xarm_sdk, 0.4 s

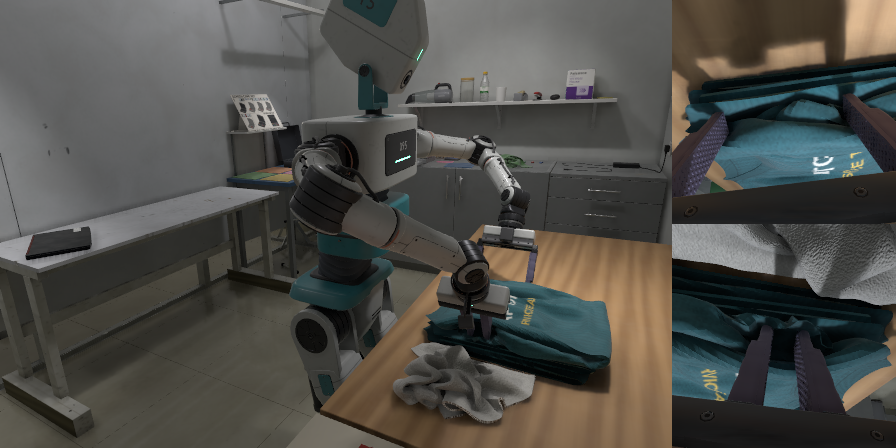R 381 -141 57, 1 57 -82, -100 2 0, 22. L 383 101 55, -1 -57 -82, 100 -2 0, 118. Base. Camera 537 -1012 554, -48 83 -28, 87 49 -4
right.set_servo_cartesian([380.5, -140.6, 56.9, 179.8, 34.6, -91.2])
right.set_gripper_position(149)
left.set_servo_cartesian([382.9, 101.4, 55.2, 179.9, 34.5, 88.9])
left.set_gripper_position(784)
base.move(0.0, 0.0, 0.0)

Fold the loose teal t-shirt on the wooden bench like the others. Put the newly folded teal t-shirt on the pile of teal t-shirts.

right.set_servo_cartesian([380.2, -139.4, 56.3, 179.7, 34.8, -91.3])
right.set_gripper_position(150)
left.set_servo_cartesian([382.4, 100.0, 55.9, 180.0, 35.0, 89.0])
left.set_gripper_position(785)
